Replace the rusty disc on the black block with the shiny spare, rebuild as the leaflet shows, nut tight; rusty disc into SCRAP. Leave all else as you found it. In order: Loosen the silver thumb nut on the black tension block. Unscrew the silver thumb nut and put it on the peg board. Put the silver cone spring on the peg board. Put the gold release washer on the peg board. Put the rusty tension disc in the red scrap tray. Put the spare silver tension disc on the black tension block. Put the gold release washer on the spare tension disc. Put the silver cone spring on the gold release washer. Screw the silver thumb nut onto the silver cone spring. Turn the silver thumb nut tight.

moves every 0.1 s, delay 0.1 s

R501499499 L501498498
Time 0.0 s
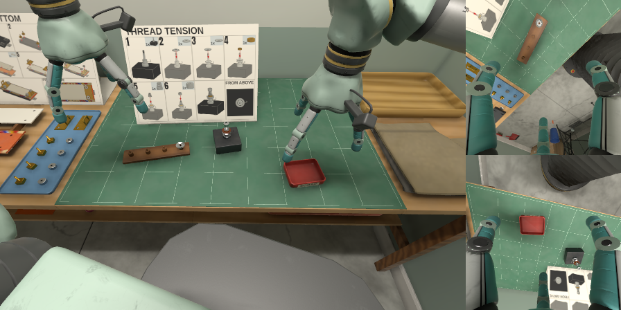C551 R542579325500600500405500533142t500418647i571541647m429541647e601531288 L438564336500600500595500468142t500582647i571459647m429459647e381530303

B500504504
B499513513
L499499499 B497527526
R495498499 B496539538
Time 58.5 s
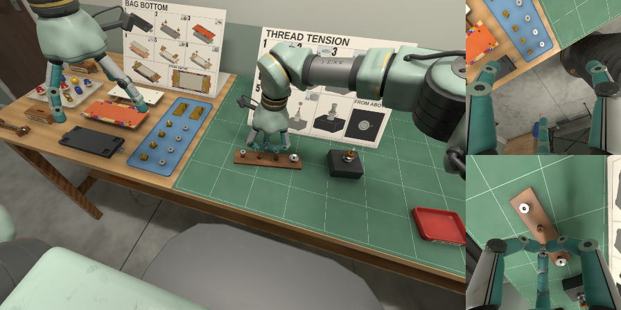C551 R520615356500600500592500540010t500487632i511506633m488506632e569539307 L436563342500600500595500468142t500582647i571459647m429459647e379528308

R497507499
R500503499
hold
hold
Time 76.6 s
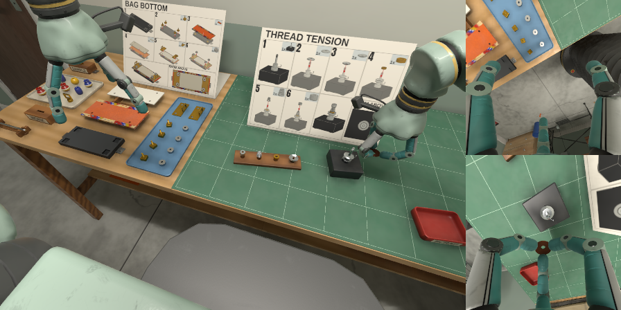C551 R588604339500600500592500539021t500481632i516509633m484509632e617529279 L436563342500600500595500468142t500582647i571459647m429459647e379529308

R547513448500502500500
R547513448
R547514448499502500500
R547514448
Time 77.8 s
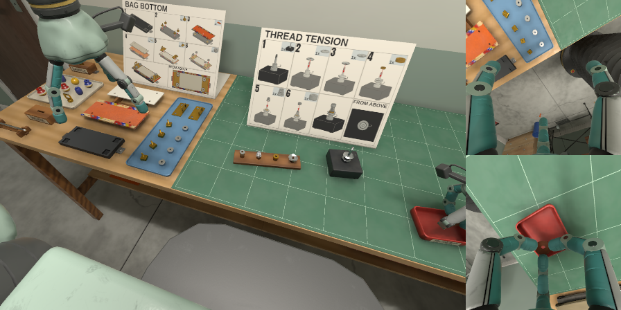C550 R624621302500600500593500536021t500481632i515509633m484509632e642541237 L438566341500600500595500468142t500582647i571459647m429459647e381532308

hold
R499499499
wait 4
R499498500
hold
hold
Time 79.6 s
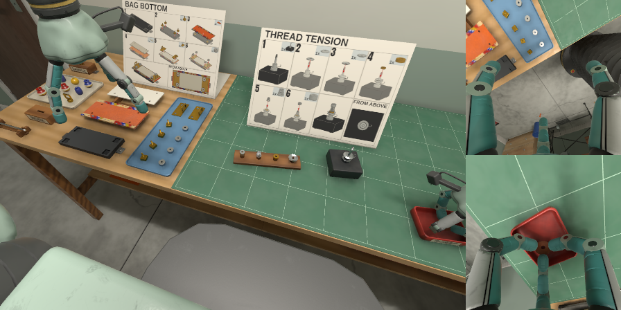C551 R621625303500600500593500536021t500481632i515509633m484509632e640541239 L436563342500600500595500468142t500582647i571459647m429459647e378529309

R500503499
hold
hold
Ri496499498m503497498
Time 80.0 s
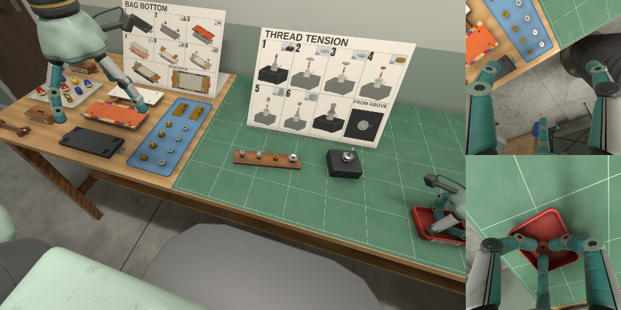C551 R621627303500600500593500536021t500481632i515509633m484509632e640542239 L436563342500600500595500468142t500582647i571459647m429459647e378529309

hold
hold
Rt500501499i498499499m502499499
R500497499t500500499i501500500m501500500
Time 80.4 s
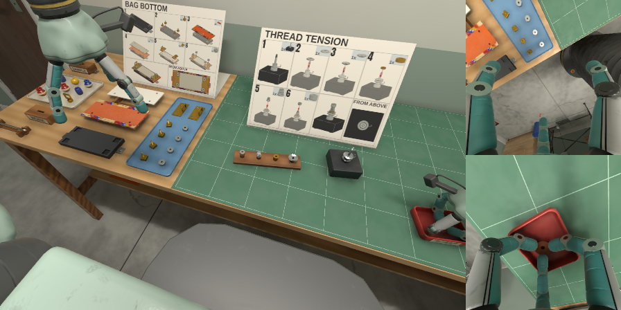C551 R621627303500600500593500536021t500481632i515509633m483508632e640542239 L436563342500600500595500468142t500582647i571459647m429459647e378529309

R500493499t500498500i502501500m499501500
R499488499t500497500i503501500m498502500
R499480499i504502500m497502500
R499472500m498502500
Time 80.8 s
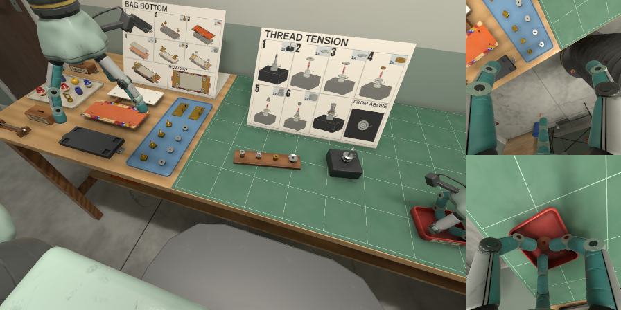C551 R621625303500600500593500535023t500479632i516510633m483509632e640541239 L436563342500600500595500468142t500582647i571459647m429459647e378529309

R496461501t500499500
R492453504m499501500
R482451510500499500500t500499501
R472454518
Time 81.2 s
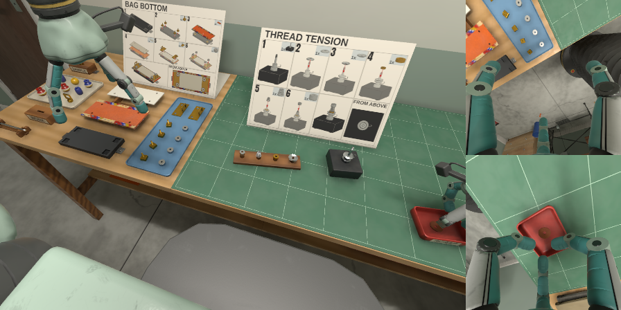C550 R623618302500600500593500536028t500478632i519511633m481511632e642540237 L438566341500600500595500468142t500582647i571459647m429459647e381532308

R459467526
R449479532500499500500
R442490536
R439496537500499500500
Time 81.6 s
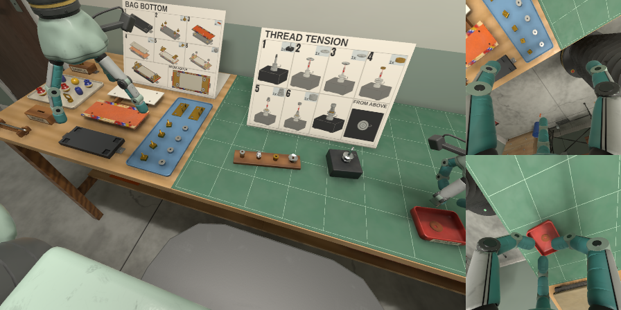C550 R612606310500600500593500537029t500477633i519511633m480511632e638533246 L438566341500600500595500468142t500582647i571459647m429459647e381532308

R438498538
R438499538500499501500e465494558
R438499538e461498558
R439499538500499501500e458498555
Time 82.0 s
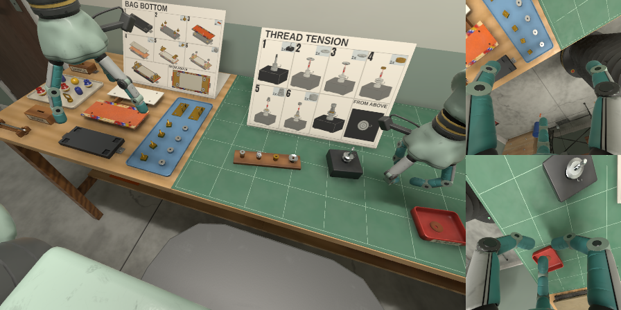C551 R590602323501600500593500537029t500477633i519511633m480511632e627528265 L436563342500600500595500468142t500582647i571459647m429459647e378529309

R439499538e455501553
R439499538501498500500e453504550
R439499538e449505548
R439500537
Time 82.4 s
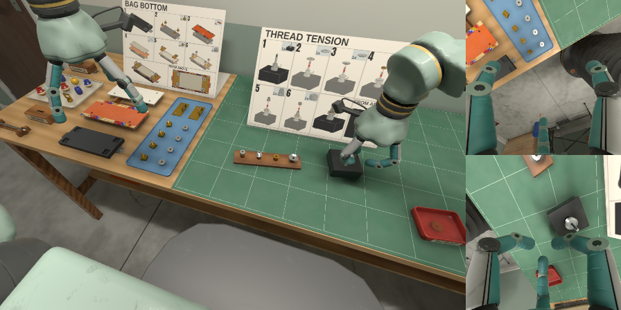C551 R570602336500600499592500538029t500477633i519511633m480511632e613527282 L436563342500600500595500468142t500582647i571459647m429459647e379529308

R441505536
R445512533
R456523527501499501500
R468531519
